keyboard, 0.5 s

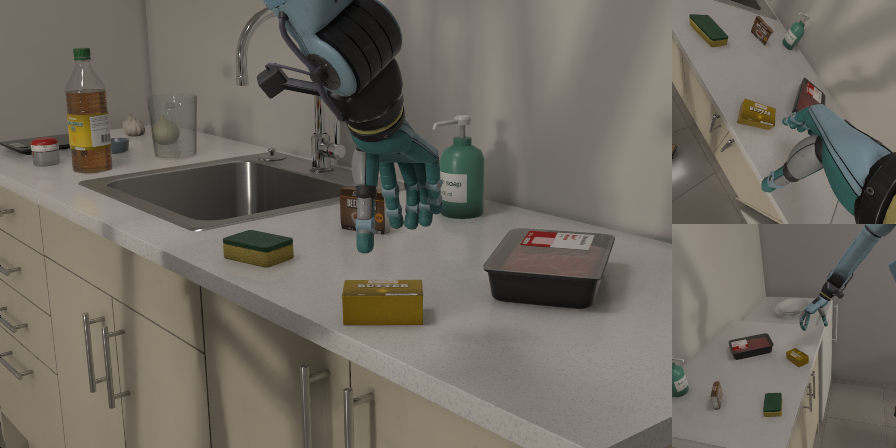R 46 269 994, 0 100 0, 42 0 91, 93, tips 15 -8 124, 21 99 126, 4 101 126, -12 102 122, -27 98 106. Camera 1326, -1 26 97, 100 3 0

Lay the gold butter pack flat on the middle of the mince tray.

> f43 w84 q17
